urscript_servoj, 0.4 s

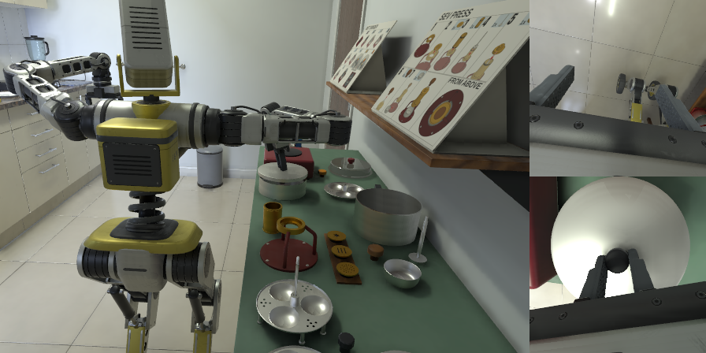R joints 83 84 -83 130 -104 97 -65, 334 -373 103, 9 -24 -97, -94 -35 0, 29. L joints 123 58 -109 91 -73 98 -148, 452 330 235, 0 0 -100, 0 -100 0, 110. Torso joints 333. Base. Camera -917 -337 534, 93 2 -36, 4 -100 4
servoj([1.4510, 1.4675, -1.4537, 2.2716, -1.8221, 1.6868, -1.1384]) # right
rq_move(188) # right
servoj([2.1402, 1.0088, -1.9056, 1.5941, -1.2722, 1.7188, -2.5838]) # left
rq_move(0) # left
set_torso([0.333])
set_base([0.000, 0.000, 0.0000])

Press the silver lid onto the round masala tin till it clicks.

servoj([1.4489, 1.4615, -1.4540, 2.2692, -1.8226, 1.6850, -1.1352]) # right
rq_move(254) # right
